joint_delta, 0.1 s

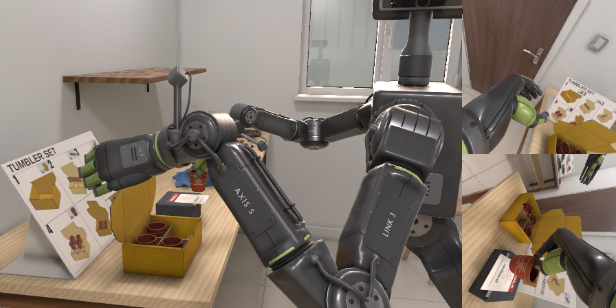R joints 60 38 -56 102 68 -57 -51, 560 -79 168, 62 2 -78, -3 100 0, 0, tips 15 35 125, 17 49 125, 6 45 63, -10 42 56, -22 42 51. L joints 16 52 19 118 55 -70 80, 515 381 314, 61 -63 -48, -71 -70 1, 40, tips 15 -19 124, 21 -74 126, 4 -74 125, -12 -75 122, -27 -77 109. Torso joints 408. Base. Camera 103 972 507, 31 -92 -24, -95 -32 1

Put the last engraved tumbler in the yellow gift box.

R511429475493449487545501t502513496i501493497m500499501r500500500l500500500 L499500501500500500499501t499500501i500499500m500500500r500500500l500500500 B500500500
